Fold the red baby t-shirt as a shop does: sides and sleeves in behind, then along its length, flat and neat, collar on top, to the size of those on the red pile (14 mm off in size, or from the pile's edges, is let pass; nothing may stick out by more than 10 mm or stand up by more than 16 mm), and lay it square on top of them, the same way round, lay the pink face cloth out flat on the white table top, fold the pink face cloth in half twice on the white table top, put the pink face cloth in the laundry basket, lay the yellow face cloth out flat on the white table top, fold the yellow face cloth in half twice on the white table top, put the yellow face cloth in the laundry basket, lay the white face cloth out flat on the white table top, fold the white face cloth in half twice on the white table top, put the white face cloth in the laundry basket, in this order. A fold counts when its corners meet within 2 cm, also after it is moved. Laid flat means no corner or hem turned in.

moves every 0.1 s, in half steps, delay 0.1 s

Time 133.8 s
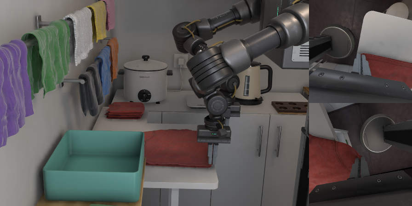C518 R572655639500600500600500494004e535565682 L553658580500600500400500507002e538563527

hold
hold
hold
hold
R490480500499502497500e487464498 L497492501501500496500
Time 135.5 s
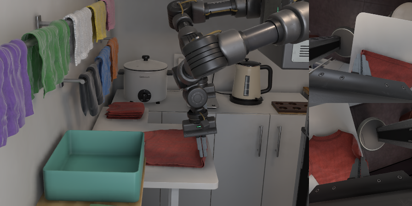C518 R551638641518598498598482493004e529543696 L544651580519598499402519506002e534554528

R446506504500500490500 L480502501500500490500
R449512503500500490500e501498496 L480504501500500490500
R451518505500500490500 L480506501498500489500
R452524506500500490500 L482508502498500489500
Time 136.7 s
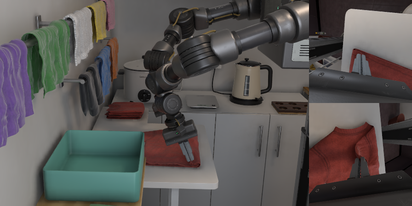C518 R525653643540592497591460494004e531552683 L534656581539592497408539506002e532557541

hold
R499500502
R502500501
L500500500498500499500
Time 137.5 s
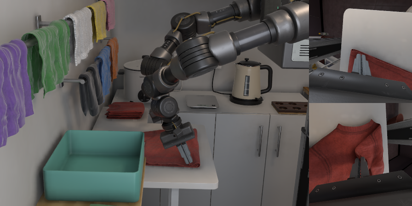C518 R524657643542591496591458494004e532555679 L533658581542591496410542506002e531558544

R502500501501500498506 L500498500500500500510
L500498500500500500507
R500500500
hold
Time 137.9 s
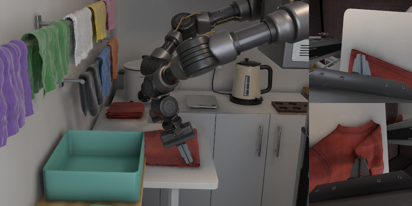C518 R524657643542591497590458494005e532555679 L533657581542591496409542506002e531558543

hold
hold
hold
hold
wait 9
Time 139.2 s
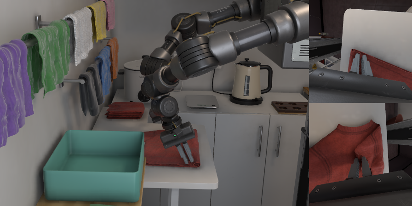C518 R524657643542591497590458494010e532555678 L533657581542591497410542506008e531558543

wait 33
R500498500500500500510 L500500500500500500508
L500498500
hold
hold
R500500500500500500510 L502500501500500500508
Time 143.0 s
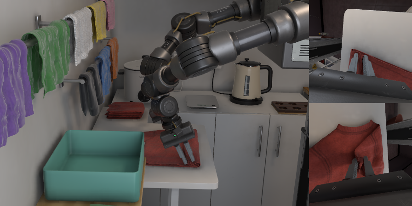C518 R524656643542591497590458494020e532555679 L533657581542591497410542506016e531558543

hold
L499498502
R490498500 L492496502
R479498502500500500504 L484496501500500500504
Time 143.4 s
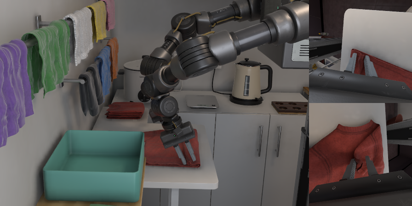C518 R524656643542591497590458494030e532555678 L533657581542591497410542506024e531558543

R471498504 L483496500
R471498504 L483498500
R470498501 L482496502
R470496501501500503500 L482494502501500503500
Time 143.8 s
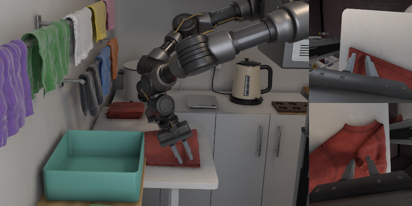C518 R519656643542590497590457494034e533556674 L530656582542591497410542506028e531557545

R469488503500500510500 L477486501502500511500
R466478503502500518503 L473480501502500518500
R463470504503500524500 L471474504503500524500
R463470504503500527500 L471472504502500526500
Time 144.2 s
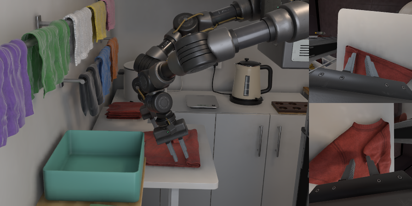C518 R513654644537593497593463493034e533554673 L526654582537593497407537506028e530554544

R463470504502500526500 L471472504502500526500
R467472502500500524500 L472474502503500524500
R477480501501500516500 L482484502503500517500
hold
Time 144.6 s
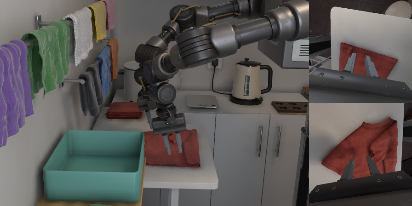C518 R506648644521598499598479493037e530547681 L520649583520598499402521507028e530550538

R498498499
hold
hold
R528510498500500510500
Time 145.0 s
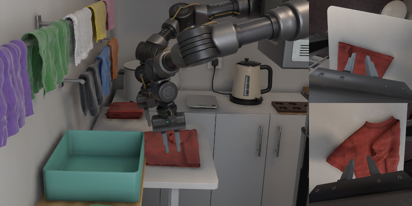C518 R505647644518598499598482493037e529545682 L519648583517599499402517507028e531549537

R558518494501498520500
R577522490501498527500
R571520489499500526500
R549524493500500517500
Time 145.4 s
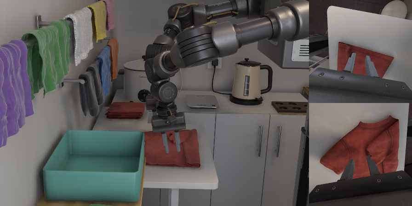C518 R513650643507600500600493494037e529547690 L519648583517599499402517507028e531549536

R519528496
R501530498
R498530499
R492522502
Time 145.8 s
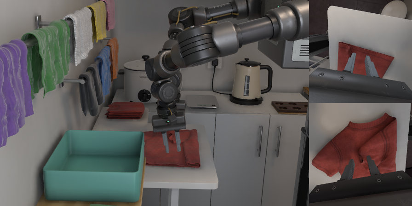C518 R519655642499600500600501493037e530551691 L519648583517599499402517507028e531549537

R482514502
R477510501
R476508500
R474508502
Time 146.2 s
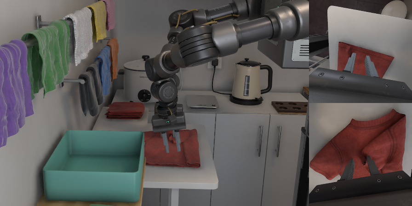C518 R516658642500600500600500494037e531553690 L519648583517599499402517507028e531549537

R476506503
R476504503
R477502501
R480502501
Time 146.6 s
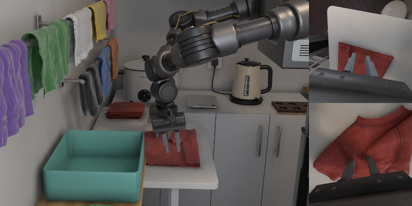C518 R511660643500600500600500494037e531554688 L519648583517599499402517507028e531549537

R482502502
R482500502
R482496502
R479484502
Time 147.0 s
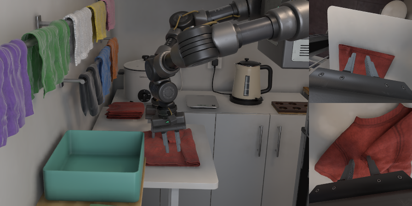C518 R508660643500600500600500494037e531554687 L519648583517599499402517507028e531549537

R477468501e492472497
R477458501e490464500 Le498494503
R480458501
R487472501
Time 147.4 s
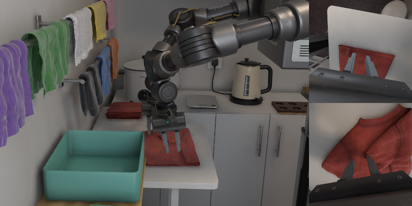C518 R503655643500600500600500494037e530550686 L519648583517599499402517507028e530549537

hold
hold
hold
B504500500
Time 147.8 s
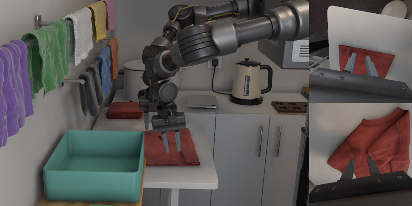C518 R502651643500600500600500494037e529547686 L519648583517599499402517507028e530548537

B516500500
B531500500
B541500500
B542500500
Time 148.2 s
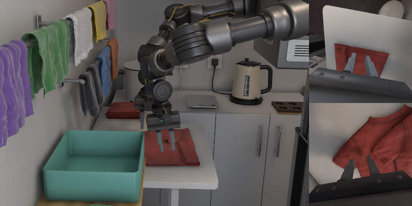C518 R494651644499600500600501494037e523548686 L512647583516599499402516507028e524548537

B533500500
B518500500
hold
hold
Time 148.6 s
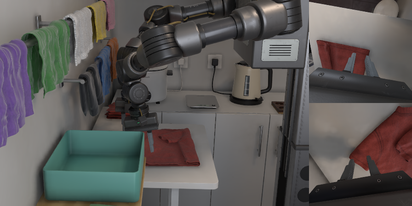C518 R479653644501600500600499494037e509547687 L496649583518598499402518507028e510548537

hold
hold
hold
hold
